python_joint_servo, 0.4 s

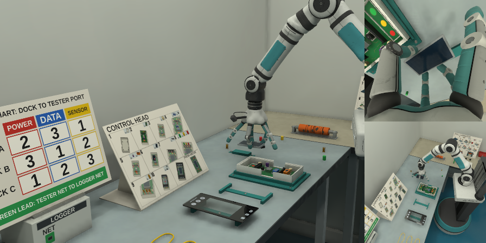R joints 18 34 110 0 36 85, 539 -157 84, 0 0 -100, -23 -97 0, 60, tips 0 -38 147, 102 -33 137, 22 30 147, -22 31 147, -104 -34 136. Torso joints 700. Base. Camera 243 1524 616, 33 -91 -25, -94 -34 -3
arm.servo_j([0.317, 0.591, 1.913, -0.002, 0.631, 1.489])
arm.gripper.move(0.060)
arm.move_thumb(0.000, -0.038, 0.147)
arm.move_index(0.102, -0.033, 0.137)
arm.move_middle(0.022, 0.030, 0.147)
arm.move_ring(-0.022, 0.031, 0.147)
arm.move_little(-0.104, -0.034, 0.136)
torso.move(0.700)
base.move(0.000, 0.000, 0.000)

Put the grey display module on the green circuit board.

arm.servo_j([0.146, 0.451, 2.184, -0.004, 0.508, 1.694])
arm.gripper.move(0.045)
arm.move_thumb(0.000, -0.035, 0.146)
arm.move_index(0.102, -0.033, 0.138)
arm.move_middle(0.020, 0.027, 0.146)
arm.move_ring(-0.020, 0.028, 0.146)
arm.move_little(-0.101, -0.033, 0.138)
